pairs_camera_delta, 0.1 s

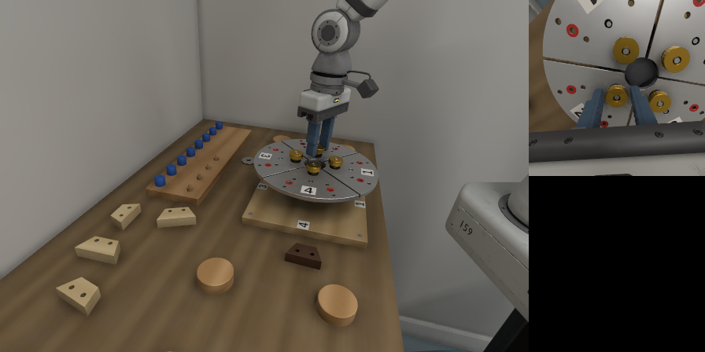R 114 -62 654, -6 86 50, -69 33 -64, 35. Base. Camera 388, 6 -86 -51

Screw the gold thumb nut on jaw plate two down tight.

position x=+1 y=-1 z=+0 rotation rx=-0.1 ry=+1.7 rz=+1.0 grip=-35 | base forward=+0 left=+0 turn_left=+0.0
